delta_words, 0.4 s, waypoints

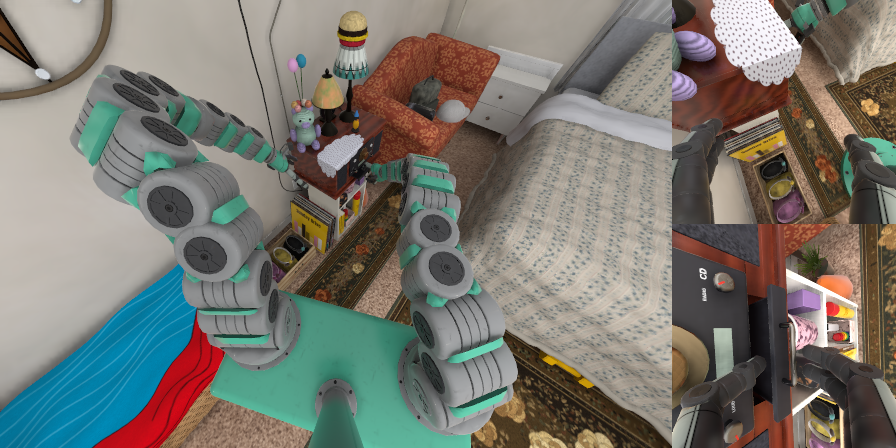R 160 845 845, -39 68 62, 55 72 -43, 39, tips 0 -28 145, 12 28 146, -12 28 146. L -152 663 666, 53 81 26, 41 3 -91, 126, tips 0 75 145, 12 -74 147, -12 -74 147. Camera 902, 0 85 53, 100 0 0

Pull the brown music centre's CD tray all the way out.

R away 1 tipaway 0 close 16t500510500i500490500m500490500 L right 0
